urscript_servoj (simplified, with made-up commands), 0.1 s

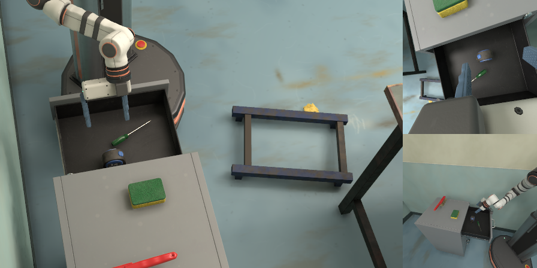R joints -29 31 123 -1 -69 57, 353 -358 213, 48 -32 -82, -57 -82 -2, 96. Torso joints 806. Camera 1008 -1023 1834, -25 42 -87, 75 65 10
servoj([-0.5064, 0.5443, 2.1473, -0.0249, -1.1957, 0.9965])
rq_move(0)
set_torso([0.806])

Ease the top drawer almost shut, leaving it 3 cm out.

servoj([-0.6369, 0.4785, 2.2179, -0.0478, -1.1661, 0.9888])
